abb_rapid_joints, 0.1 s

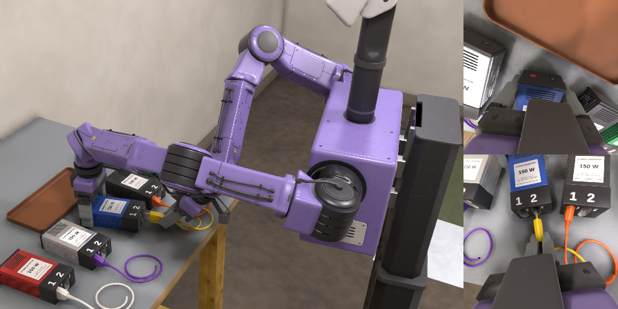R joints 122 -11 52 105 50 64 -77, 470 93 21, 64 8 -76, 12 -99 0, 12. L joints 100 6 50 43 -28 -87 60, 657 121 21, 0 0 -100, 12 -99 0, 79. Torso joints 681. Camera 36 1143 964, 21 -81 -55, -96 -28 4
T_ROB_R: MoveAbsJ [121.7,-10.8,52.1,104.5,50.0,63.7,-77.1], vmax, fine, tool0;
T_ROB_R: g_MoveTo 12.1;
T_ROB_L: MoveAbsJ [100.3,5.8,50.3,43.4,-28.3,-86.9,60.3], vmax, fine, tool0;
T_ROB_L: g_MoveTo 79.2;
Set_torso [681.1];

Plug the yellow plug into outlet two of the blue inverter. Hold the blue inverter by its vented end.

T_ROB_R: MoveAbsJ [120.9,-10.5,51.5,102.6,50.7,62.5,-78.7], vmax, fine, tool0;
T_ROB_R: g_MoveTo 0.0;
T_ROB_L: MoveAbsJ [100.2,5.7,50.3,43.1,-28.1,-87.2,60.3], vmax, fine, tool0;
T_ROB_L: g_MoveTo 69.0;
